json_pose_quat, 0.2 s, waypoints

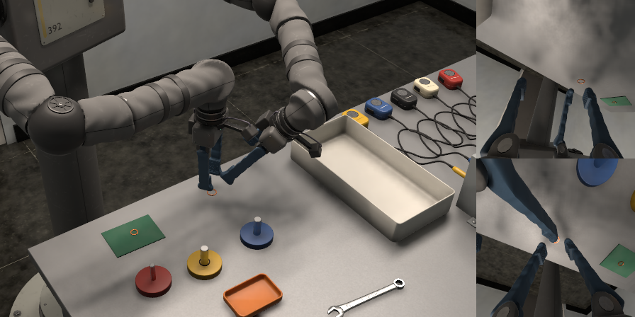R 456 41 47, -1 -1 -100, 33 -94 0, 40. L 475 120 61, -62 -15 -77, 29 -96 -5, 124. Camera 1170 -814 1005, -46 62 -63, 79 62 3
{"right": {"position": [0.456, 0.041, 0.047], "rotation": [0.002, 0.986, 0.168, -0.003], "gripper": 0.040}, "left": {"position": [0.475, 0.120, 0.061], "rotation": [0.025, 0.930, 0.148, -0.335], "gripper": 0.124}}

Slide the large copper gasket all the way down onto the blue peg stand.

{"right": {"position": [0.458, 0.042, 0.039], "rotation": [0.000, 0.985, 0.170, 0.000]}, "left": {"position": [0.472, 0.118, 0.053], "rotation": [0.028, 0.929, 0.148, -0.338]}}
